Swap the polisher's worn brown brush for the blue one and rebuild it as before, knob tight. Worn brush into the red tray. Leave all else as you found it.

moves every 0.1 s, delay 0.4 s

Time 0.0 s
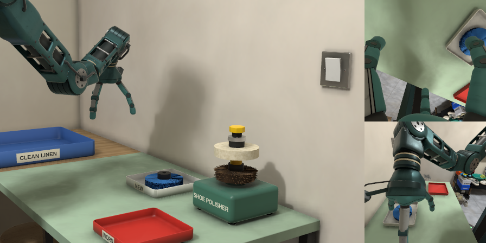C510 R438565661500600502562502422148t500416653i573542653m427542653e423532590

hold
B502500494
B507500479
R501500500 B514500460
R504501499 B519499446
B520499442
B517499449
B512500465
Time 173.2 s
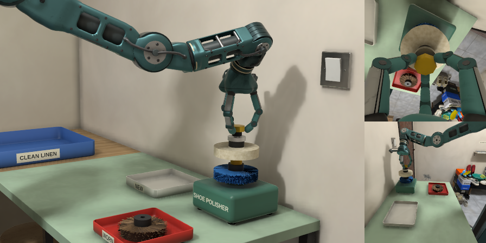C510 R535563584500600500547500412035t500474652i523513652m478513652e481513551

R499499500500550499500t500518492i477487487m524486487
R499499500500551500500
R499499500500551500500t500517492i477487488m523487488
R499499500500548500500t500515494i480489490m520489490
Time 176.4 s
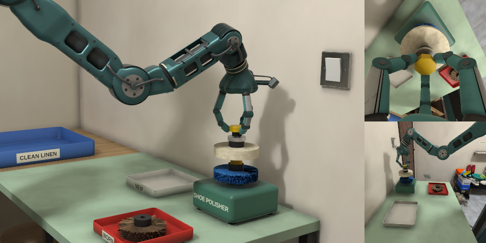C510 R536563584500600500428500430035t500474651i523513651m478513651e466533551

R500500500500484500500t500498500i501501500m498501500
R500500500500465500500t500497500i503502500m497502500
R500500500500453500500
R500500499500449500500t500498500m497502500
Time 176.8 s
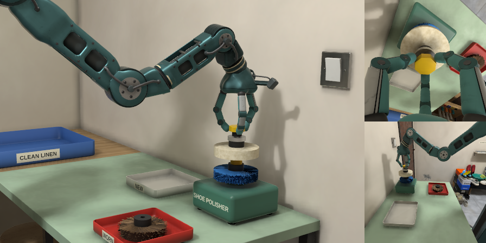C510 R535563584500600500420500440040t500472652i525514652m476514652e466534552

R501500499500449500500t500498500i502501500
R501500500500450501500m498501500
R500499501501451501500t500498501i501501501
R500499500501453500500t500500501i500500501m501500501
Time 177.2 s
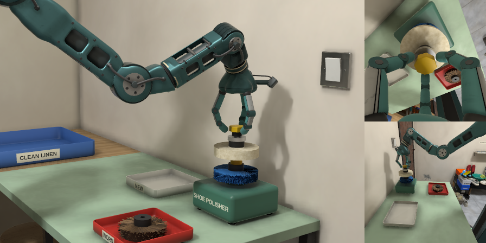C510 R535563584500600499468499405046t500469652i527516652m473516652e470529550

R500499500501468500500t500504501i497498501m503498501
Rt500505500i496498500m504498500
R500500500t500506500i495497500m505497500
Rt500502499i497498499m503498499
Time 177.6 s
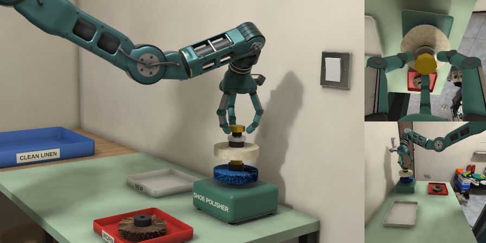C510 R535563584500600500537500407050t500467653i529517652m471517652e479516550

Rt500510496i488493495m512493495
Rt500514494i481489491m518489491
R500500500500501500500t500517493i478487489m521488489
R500500500500515500500t500513495i481489491m518490491
